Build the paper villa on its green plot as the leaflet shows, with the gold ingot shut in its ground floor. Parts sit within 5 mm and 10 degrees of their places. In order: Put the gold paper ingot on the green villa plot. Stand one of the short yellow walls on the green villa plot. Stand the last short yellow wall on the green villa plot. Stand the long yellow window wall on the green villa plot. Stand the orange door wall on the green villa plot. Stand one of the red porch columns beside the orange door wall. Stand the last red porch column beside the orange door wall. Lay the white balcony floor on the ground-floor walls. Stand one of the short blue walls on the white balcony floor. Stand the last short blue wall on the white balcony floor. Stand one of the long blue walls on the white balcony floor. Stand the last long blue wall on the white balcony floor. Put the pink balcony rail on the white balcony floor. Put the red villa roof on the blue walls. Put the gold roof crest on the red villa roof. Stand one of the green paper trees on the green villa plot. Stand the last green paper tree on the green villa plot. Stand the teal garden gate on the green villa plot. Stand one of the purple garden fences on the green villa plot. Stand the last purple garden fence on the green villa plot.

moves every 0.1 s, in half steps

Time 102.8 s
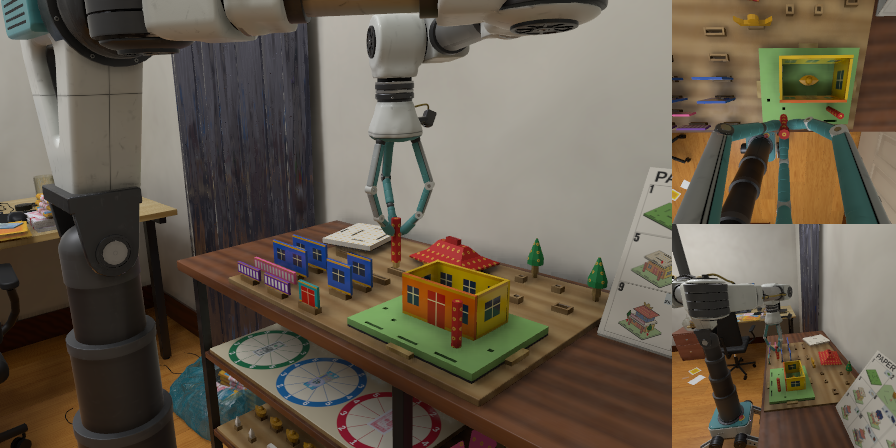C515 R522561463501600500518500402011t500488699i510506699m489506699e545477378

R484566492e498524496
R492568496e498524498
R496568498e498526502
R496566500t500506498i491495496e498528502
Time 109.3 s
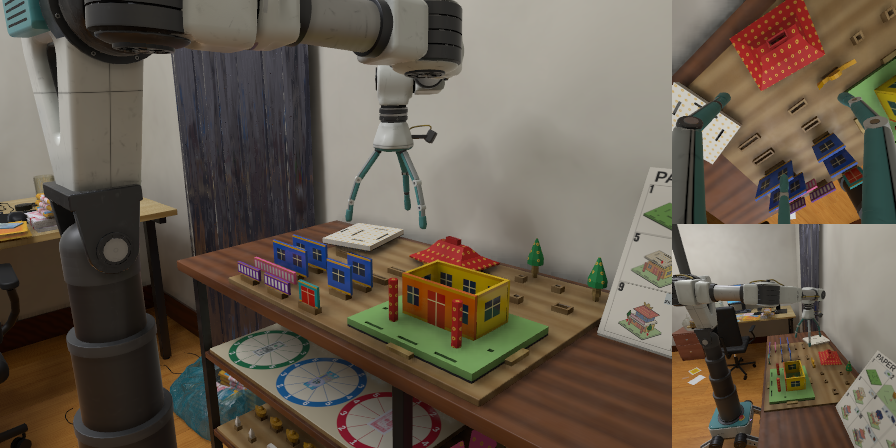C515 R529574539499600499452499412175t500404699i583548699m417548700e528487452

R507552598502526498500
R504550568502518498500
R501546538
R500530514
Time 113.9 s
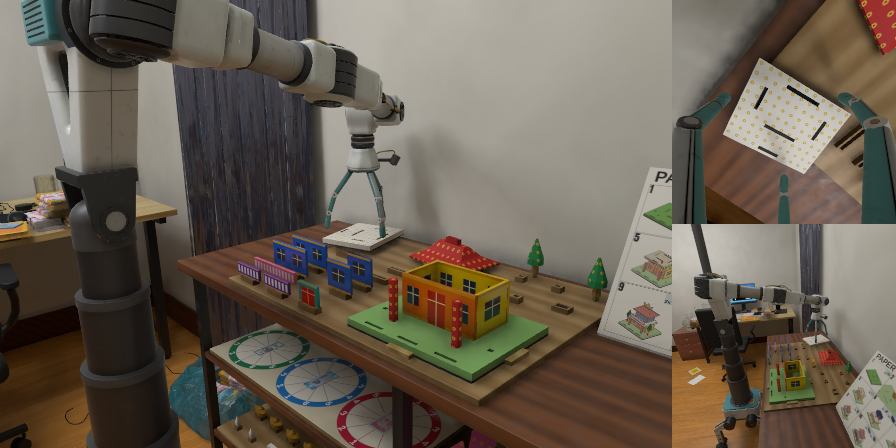C515 R516593591500600500442500418175t500404699i583548699m417548700e496498506

R498522498
R496532498
R496530498
R496520498
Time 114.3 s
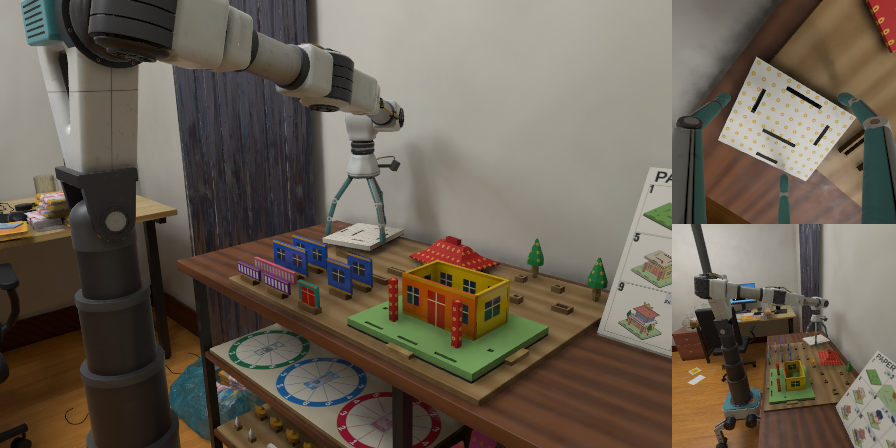C515 R516597591500600500442500419175t500404699i583548699m417548700e493501507

R496510498
hold
Rt500503500i497498500m502498500
Rt500505500i495497500m504497500
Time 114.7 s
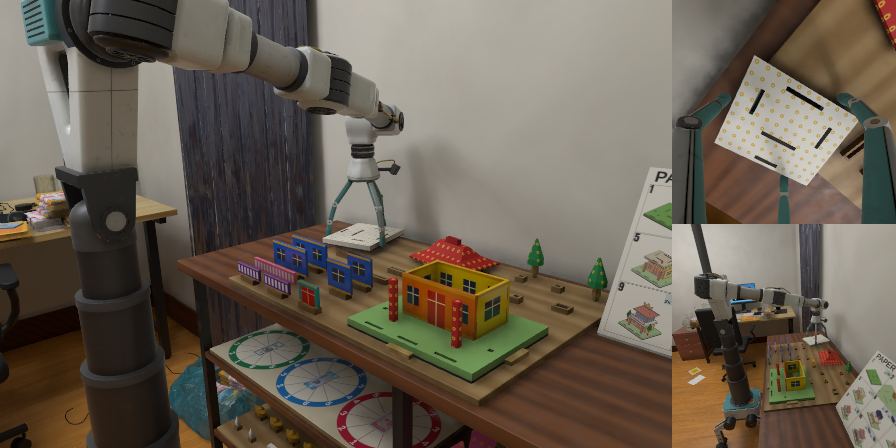C515 R516599591500600500442500419175t500406699i581547699m418547700e493502508

Rt500505500i495497500
Rt500505500i495497500m503498499
Rt500505500i495497500m503498499
Rt500505500i495497500m504498500
Rt500503501i495497502m505498502
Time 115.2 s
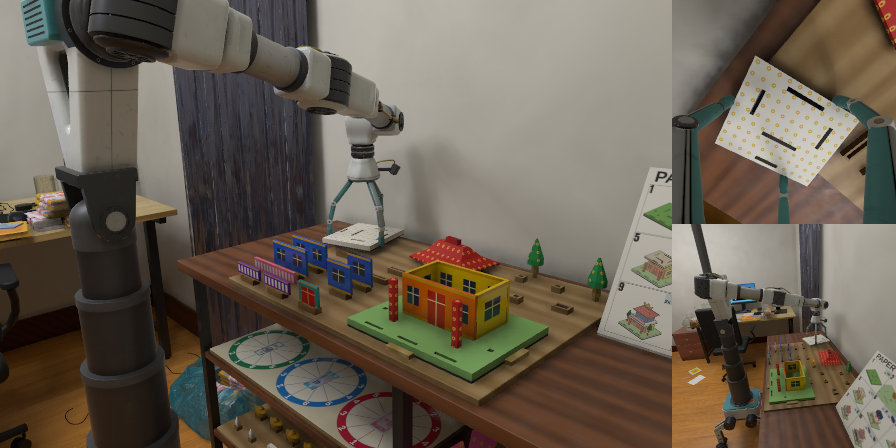C515 R516599591500600500442500419164t500412699i576544699m421545699e493502508

Rt500507502i490494503m512494504
Rt500510503i486492504m516491505
hold
Ri486493503
Ri486494503
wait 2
R496482498
R496466496500498500500
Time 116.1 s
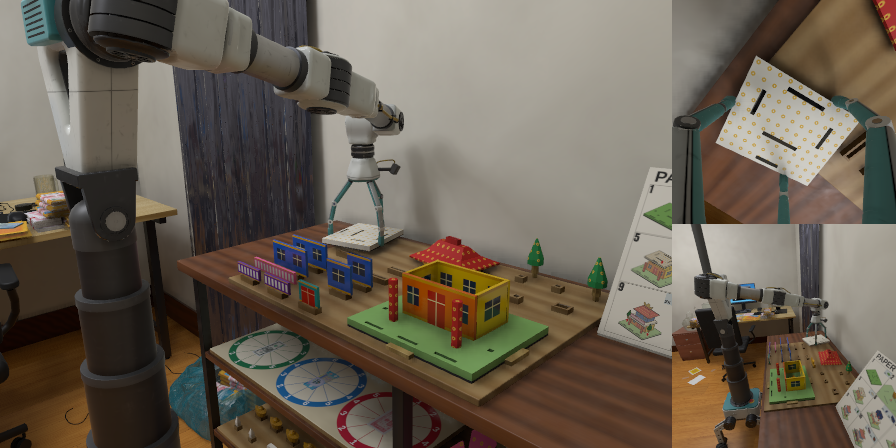C515 R516599591500600500442500419162t500414700i575543700m423544700e493502507

R500446482500490500500
R505440462500482500500
R514444426500472500500
R519456394500466500500t500508502i485494504m515493504
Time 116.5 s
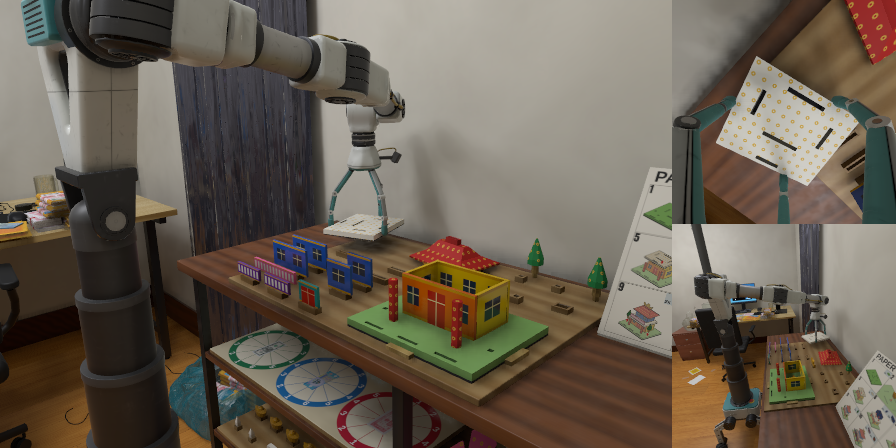C515 R517590586501600500449501414162t500414700i575543700m423544700e503496500

R523464371498464502500
R524468363498462502500
R524468363498462502500
R524470365498462502500
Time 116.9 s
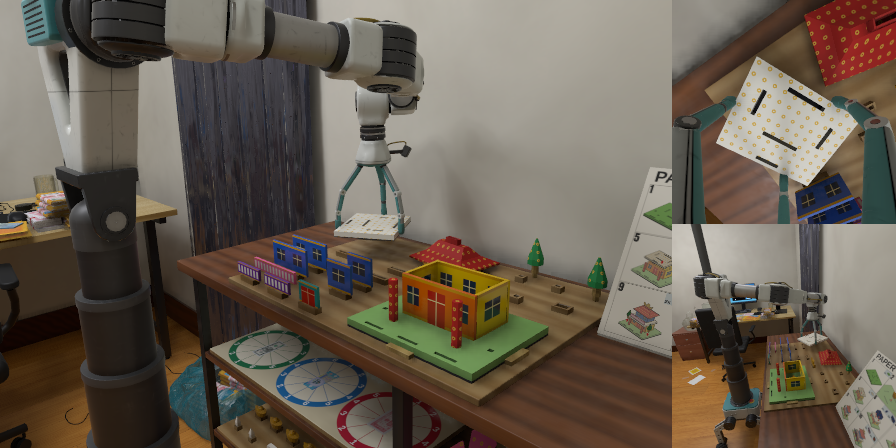C515 R521585565501600501468501405162t500414700i574544700m422544700e520491477

R524470365498462502500
R524470365498462500500
R524470365498462500500
R524472365498462500500i485494503m517493504
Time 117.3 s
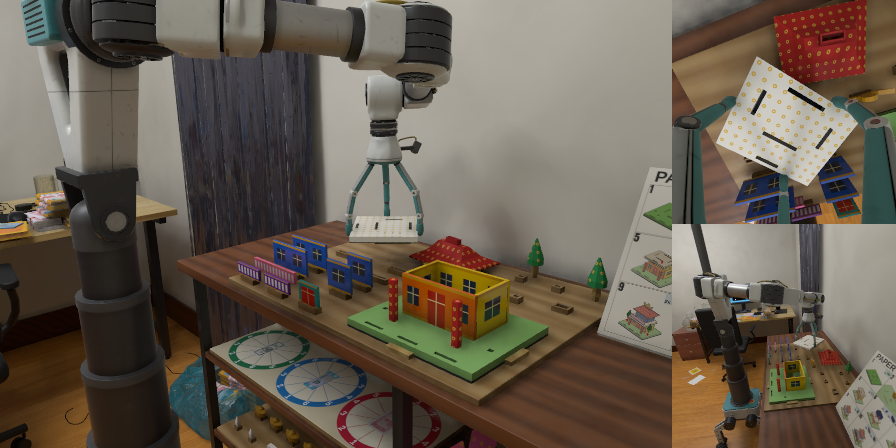C515 R526580542501600500489501401162t500414700i574544700m422544700e529487455

R525470367498462502500
R525470367498462502500
R526470365498462502500
R524470365500462500500e496474366
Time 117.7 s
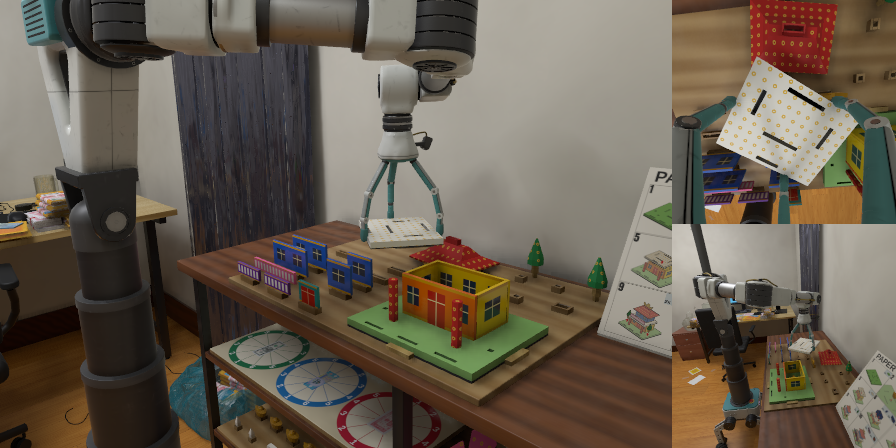C515 R531576520500600500511500401162t500414700i575544700m423545700e531484433

R524470365500462500500
R525470367500462500500
R523470367498462502500
R525470367498462500500
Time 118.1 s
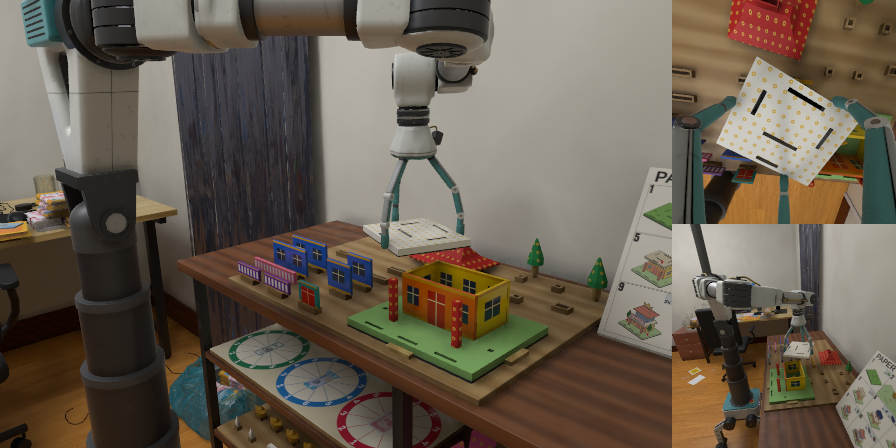C515 R535571497500600501533501406162t500414700i575544700m423545700e528480410

R523470367498462500500
R523470367498462500500
R523474369498464500500
R523482379498466500500
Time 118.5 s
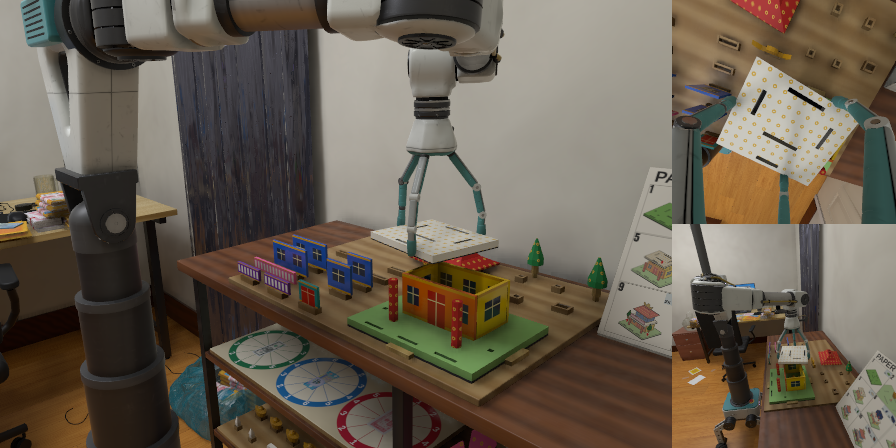C515 R540567475500600501553500415162t500414700i575544700m423545700e520479389

R519504400498472500500t499506502i485495503m516493504
R512524428500478500500
R505536458
R501534480500494500500
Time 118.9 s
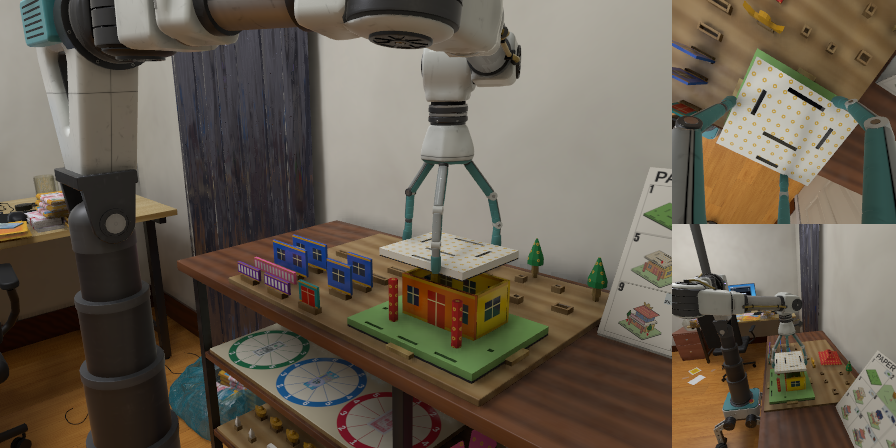C515 R543570461500600501564500423162t500414701i574544700m422545700e514479378

R498524494498498500500
R498514500
R498508502
R498504500
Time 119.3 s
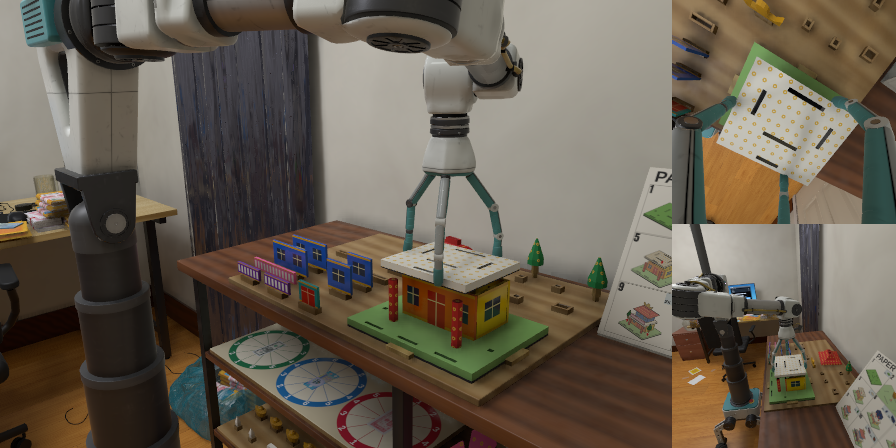C515 R543573460500600500565500424162t500414701i574544700m422545700e514480379

hold
Rt499506501m517494504
R496498500
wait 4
R498498502
hold
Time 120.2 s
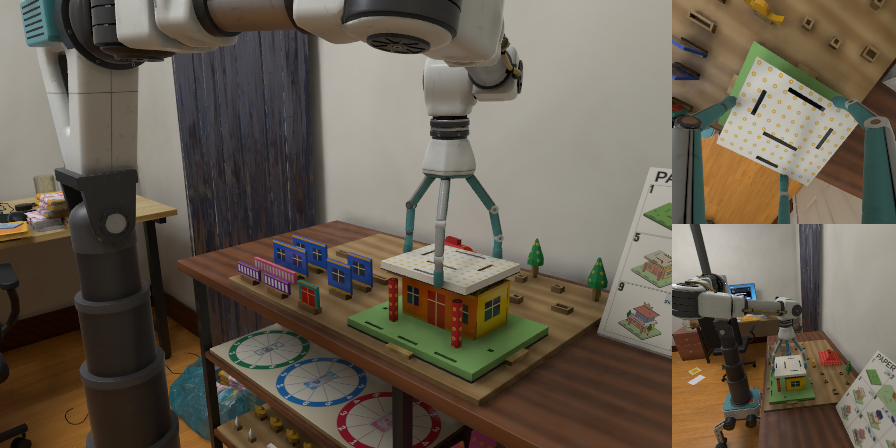C515 R543574460500600500565500424162t500414700i575544700m423545700e514480379

hold
R496496502
hold
Rt499505501i485496503
hold
R496500502
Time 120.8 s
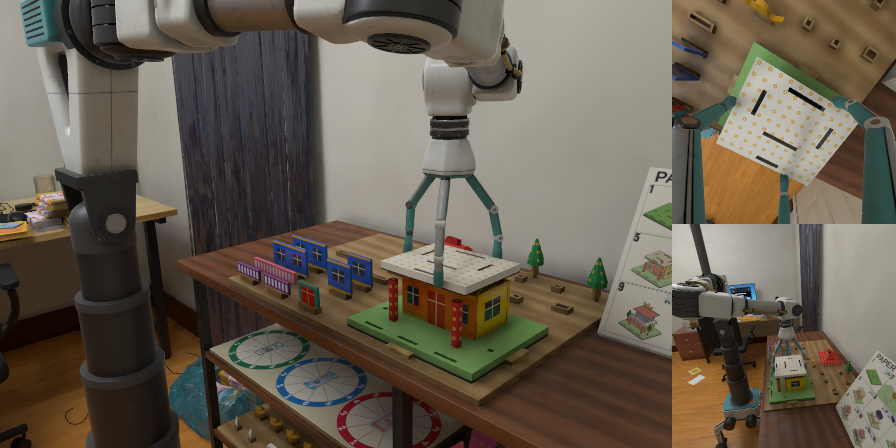C515 R543574460500600500565500424162t500414700i575544700m423545700e514480379

R494504504502500500500
R494506504
R494506504
R496504502
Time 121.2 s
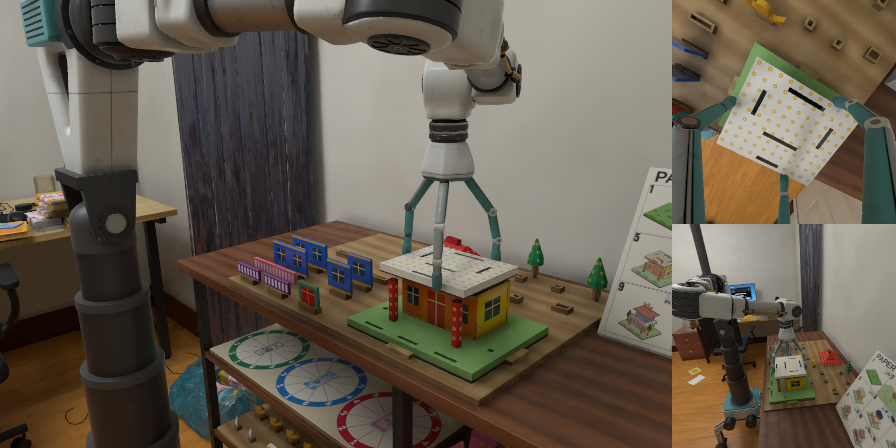C515 R542575461500600501565501424162t500414700i575544700m423545700e514480379

R498506502
R498508500
R496508500
R496506500
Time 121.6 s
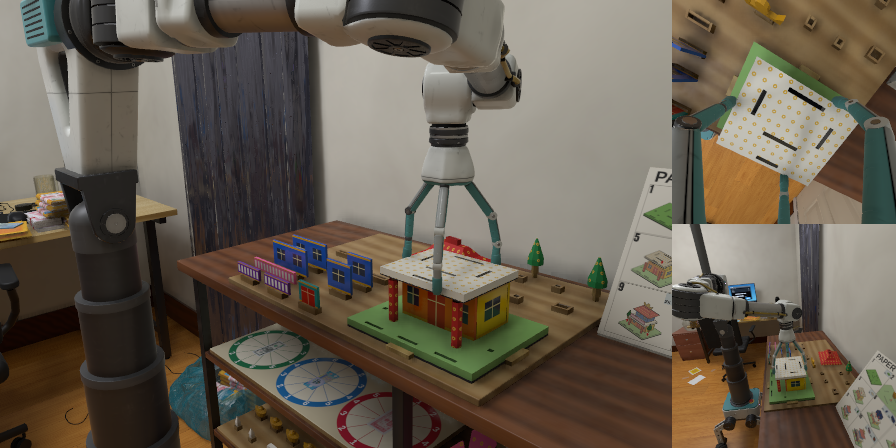C515 R543577461500600501565501424162t500414700i575544700m423545700e514480379

hold
hold
hold
R496502500e500496500
R496506500t499503501i489497502m513495503e502492502
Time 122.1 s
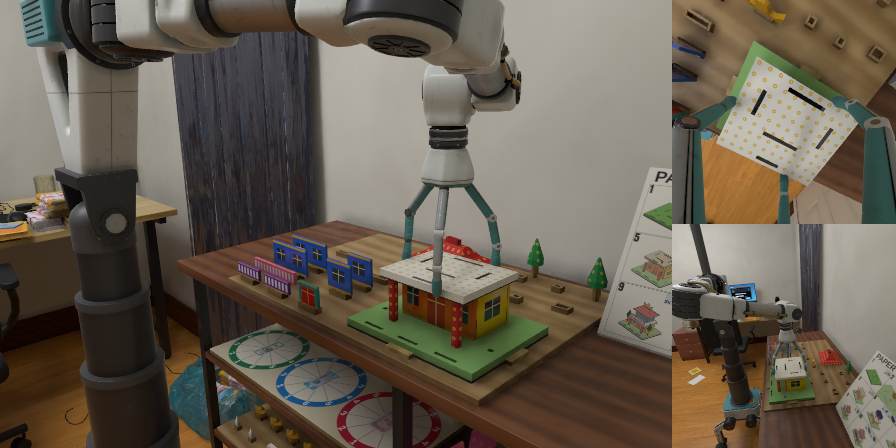C515 R543578461500600501565501424162t500414700i575544700m423545700e514481380

R498506502t500501500i496499501m504498501e500496500
Rt500499500i501500500m499500500
Rt500499500i501501500m499501500
R496500500t500498500i501501500m499501500
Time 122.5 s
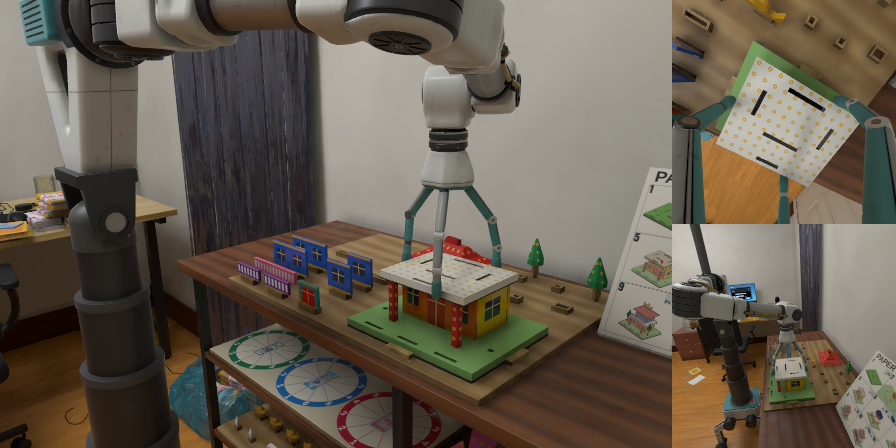C515 R543579461500600501565501424166t500413700i576545700m420546699e515480380

Rt500498500i502501500m499501500
Rt500493500i505503500m497502500
Rt500493500i505502500
Ri504502500m498501500
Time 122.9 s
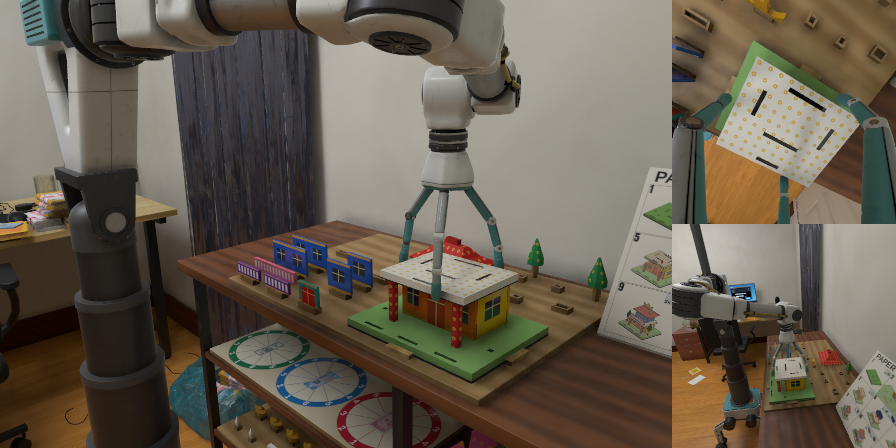C515 R543579461500600501565501424175t500405700i582548700m417548699e515480380

Ri502500500
Rt500499499
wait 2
R496480502500494500500
R494462506500488500500
R485444522500478500500
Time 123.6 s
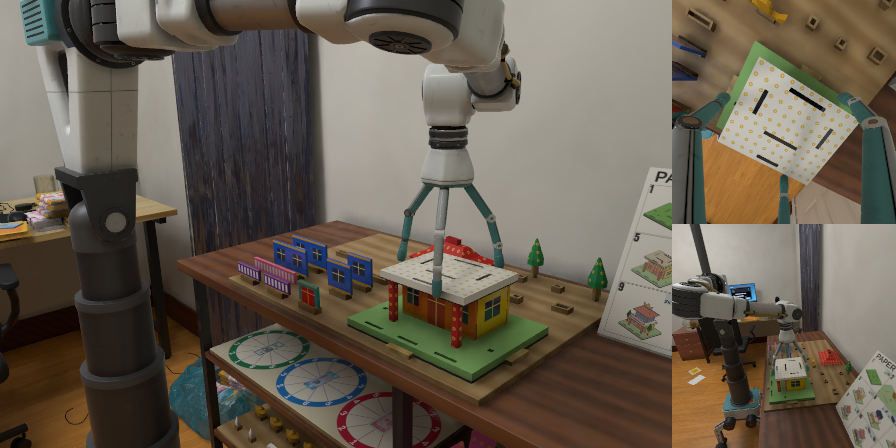C515 R542577461500600501567501425175t500404699i583548700m417548699e514480380

R475438539500468500500t500504500i498499500m503498500
R460446565498462500500t500509500i493496500m508495500
R450462585498458500500t500513500i490494500m511494500
R441476599498458500500t500513500i491494500m510494500
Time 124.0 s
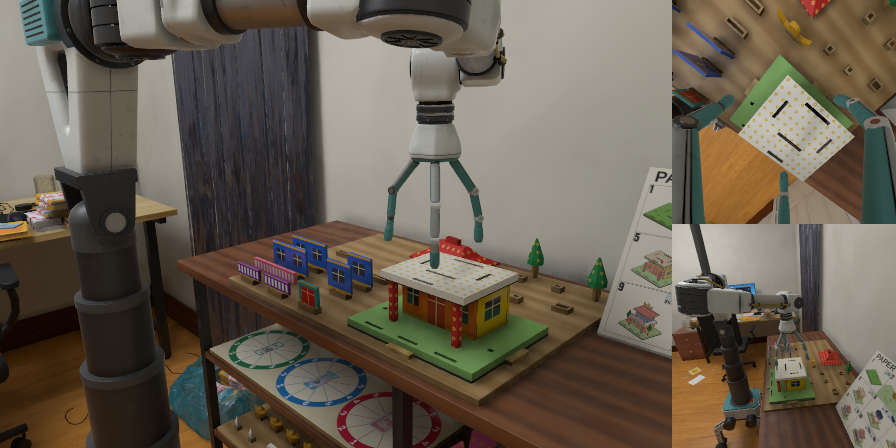C515 R537568470500600500580500440161t500413699i576544700m425543700e518479385

R439484602500458500500t500513500i491495500m510494500e542496581
R437484604500458502500t500513500i491495500m510494500e542492589
R437484604500458502500t500512500i491495500m510494500
R437486604500460502500t500513500i491495500m510494500
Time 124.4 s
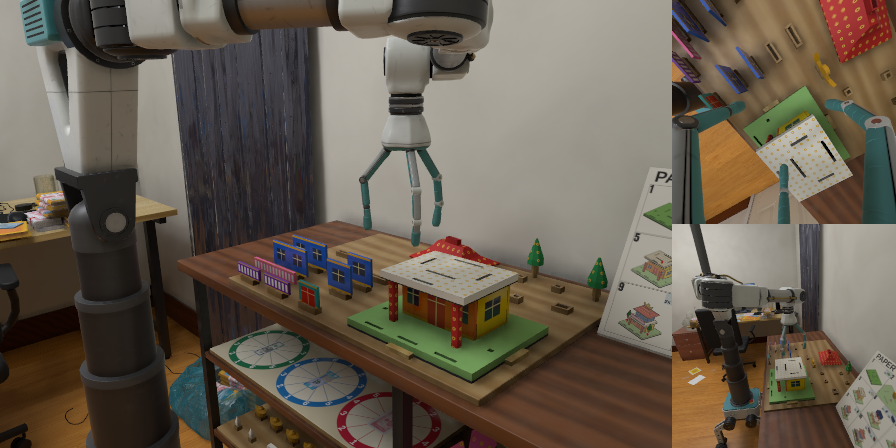C515 R528566487499600500592501461131t500430699i565537700m438536700e525477400

R437486604500460500500t500513500i491495500m510494500
R437486604500460500500t500512500i491495500m510494500
R435486604500458500500t500512500i490494500m510494500
R437486604500458502500t500512500i490494500m511494500
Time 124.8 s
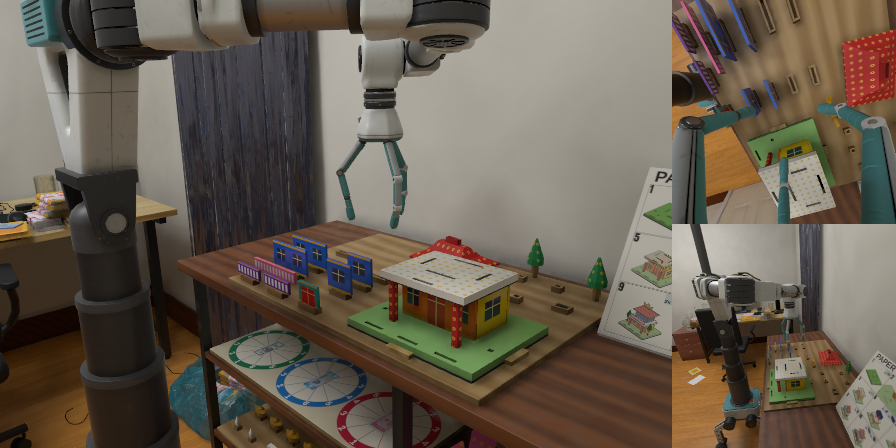C515 R518564504499600499599501483102t500446699i553531700m450529699e530477419

R437486602500458502500t500512500i490494500m511494500
R437486602500458502500t500512500i490494500m510494500
R437486602502458500500t500512500i490494500m510494500e499496608
R437486604502458500500t500512500i490494500m510494500e493496612
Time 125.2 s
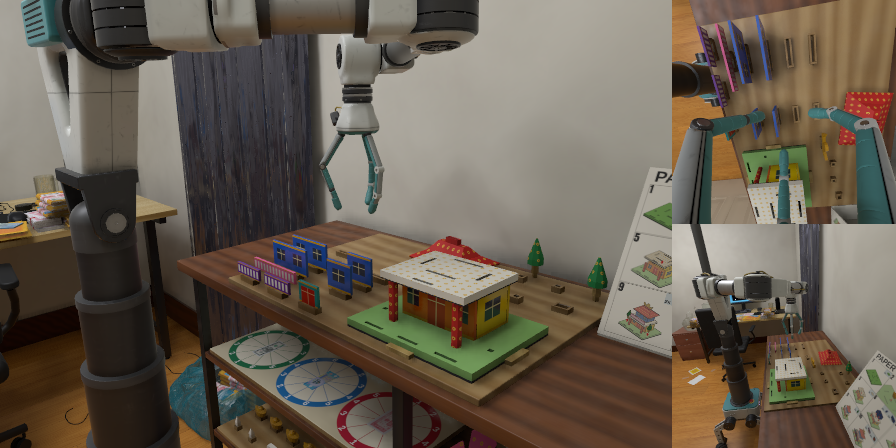C515 R508562521498600498600502508072t500462699i541523700m463521699e531478438

R437486604502458502500t500512500i490494500m510494500e487496612
R437486604500458502500t500512500i489494500m510494500e483500608
R437488602500458502500t500512500i489494500m510494500e477502607
R437492600502460500500t500505500i489494500m511494500e473502603
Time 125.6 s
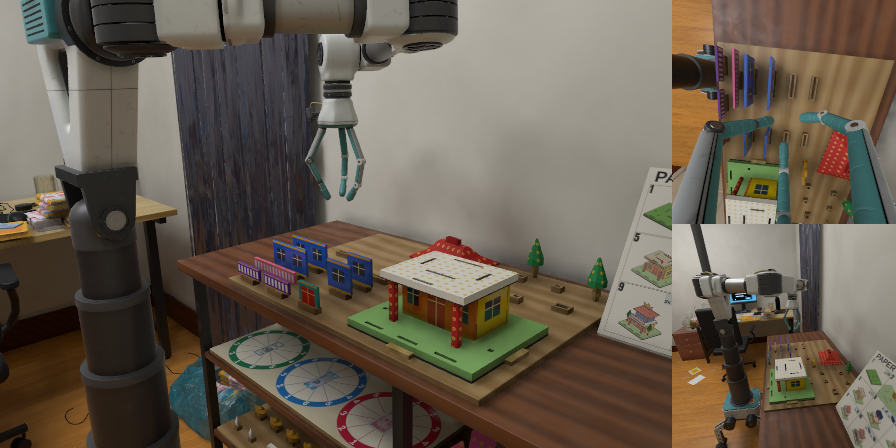C515 R498560539498600498595503531042t500478699i528516700m476514700e529477457

R441496597502460500500t500505500i489494500m509495500
R450512583502460502500i495497500m505498500
R460528567500462502500i495497500m502499500
R471546545502466502500t500503499i496497498m504498499
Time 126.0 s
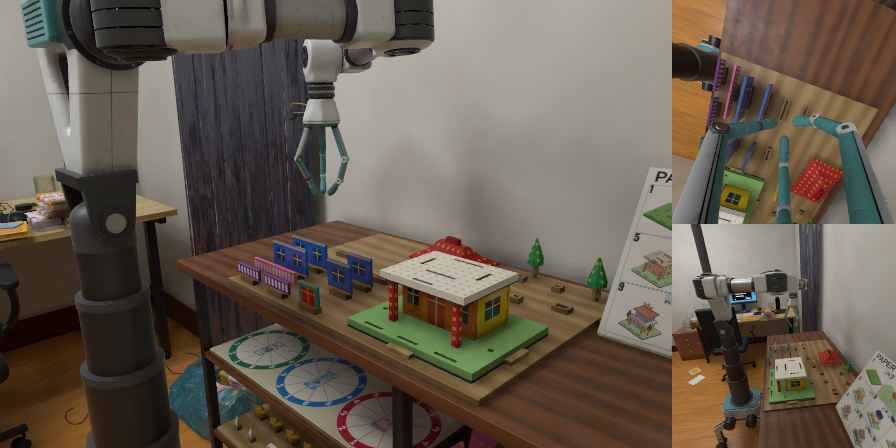C515 R490562553497600497585504552025t500483699i518511700m484510700e524478473

R481556528502472500500t500507498i490494497m509494497
R490556512502478500500t500499500i499499500m500499500
R494550504500484500500t500497501m497502501
R496532502m495503502
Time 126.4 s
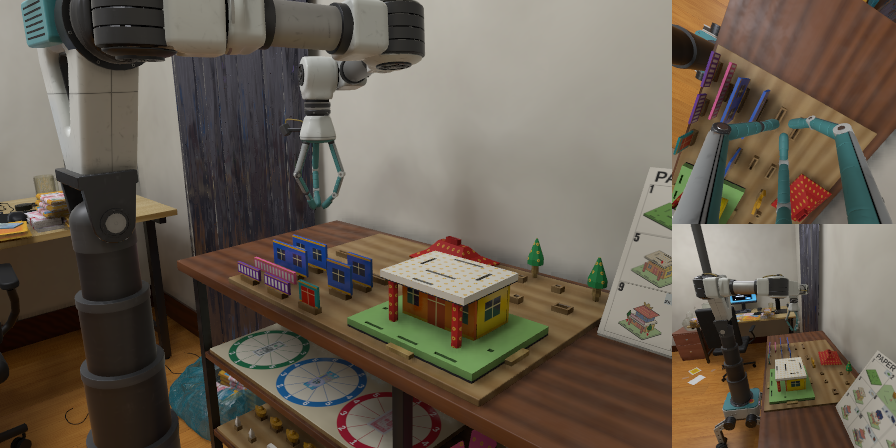C515 R488571557497600497577504564019t500484699i514508699m487507699e521483477

hold
hold
hold
hold
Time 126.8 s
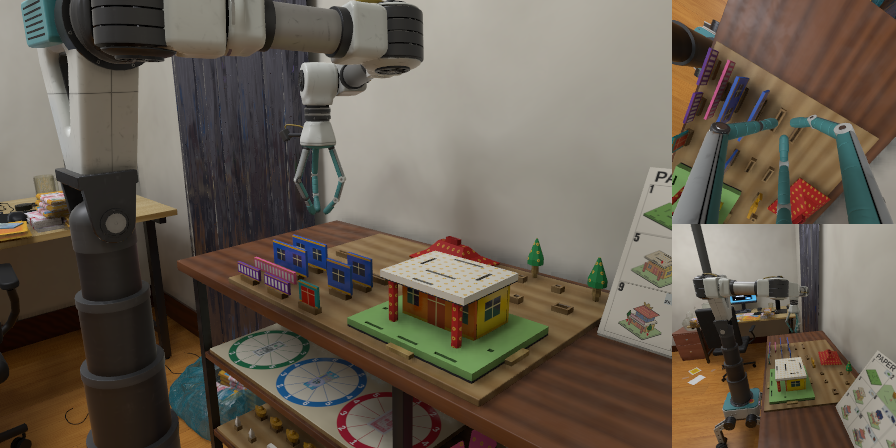C515 R488573557497600497576504565022t500483699i515508699m485509700e521485477

B499497500
B496487500
R498498498 B492473500
R502498492502500500500 B489459501
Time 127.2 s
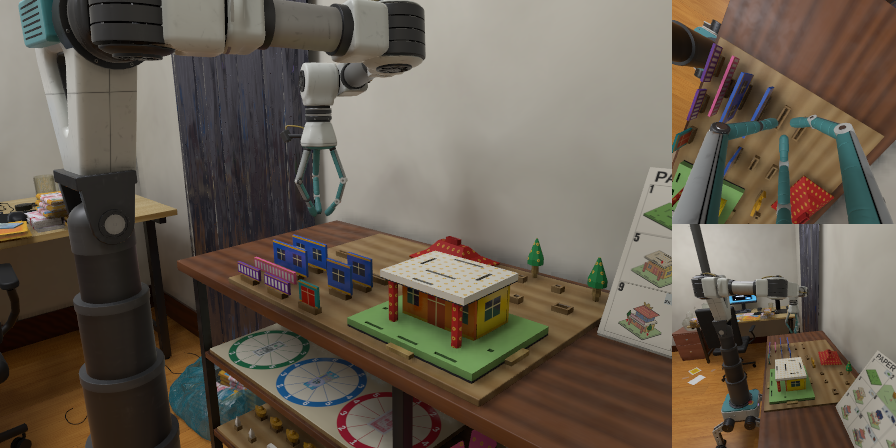C515 R489573552498600496576504565022t500483699i515508699m485509700e523485472

B486448501
R508498486 B483441501
B482439500
B483441500
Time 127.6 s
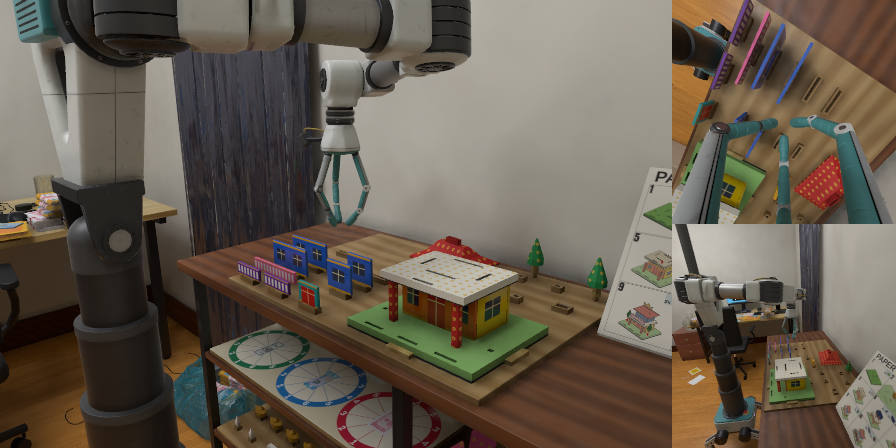C515 R502573527497600498576503565022t500483699i515508699m485509700e534485449

B484447500
B486456501
B490467501
B495480500
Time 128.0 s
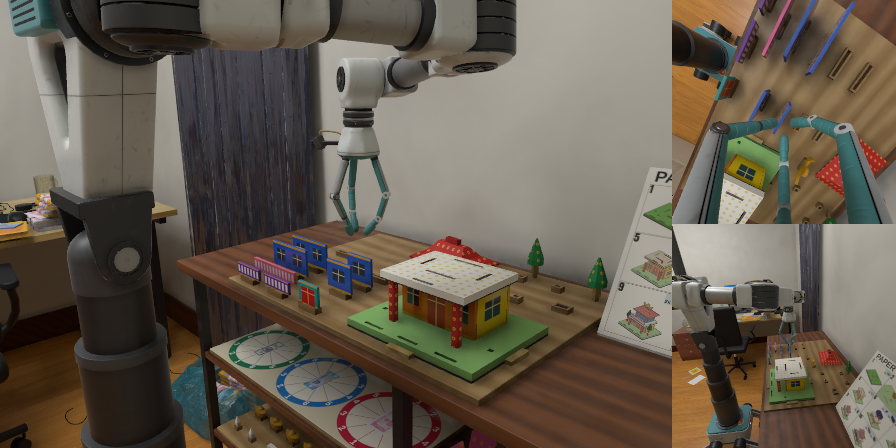C515 R509573510497600498575503565022t500483699i515508699m485509700e541485433

hold
hold
hold
hold
